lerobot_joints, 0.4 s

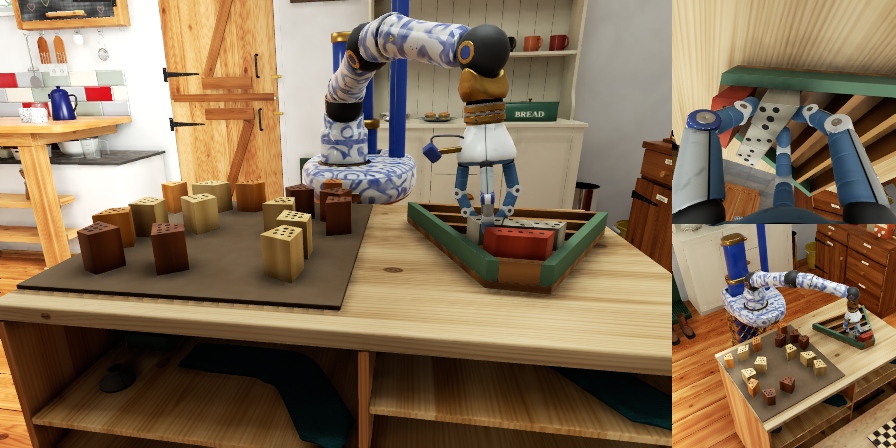R joints -15 64 36 45 -31 72 -133, 635 317 81, 6 10 -99, -99 13 -5, 34, tips 0 -40 148, 15 8 147, -16 8 146. Torso joints 480. Base. Camera 1319 192 285, -94 -16 -30, -17 99 -2
{"j1.pos": -14.7, "j2.pos": 63.7, "j3.pos": 36.3, "j4.pos": 44.8, "j5.pos": -30.7, "j6.pos": 72.4, "j7.pos": -133.2, "grip.pos": 24, "thumb_x.pos": 0.0, "thumb_y.pos": -39.6, "thumb_z.pos": 147.7, "index_x.pos": 15.1, "index_y.pos": 8.2, "index_z.pos": 146.7, "middle_x.pos": -15.9, "middle_y.pos": 8.5, "middle_z.pos": 146.3, "t1.pos": 479.6, "forward.pos": 0.0, "left.pos": 0.0, "turn_left.pos": 0.0}

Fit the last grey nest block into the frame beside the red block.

{"j1.pos": -14.8, "j2.pos": 64.1, "j3.pos": 36.3, "j4.pos": 43.9, "j5.pos": -30.6, "j6.pos": 72.8, "j7.pos": -133.5, "grip.pos": 30, "thumb_x.pos": 0.0, "thumb_y.pos": -22.7, "thumb_z.pos": 141.5, "index_x.pos": 31.8, "index_y.pos": 12.7, "index_z.pos": 144.0, "middle_x.pos": -32.5, "middle_y.pos": 13.1, "middle_z.pos": 143.5, "t1.pos": 479.6, "forward.pos": 0.0, "left.pos": -0.2, "turn_left.pos": 0.0}
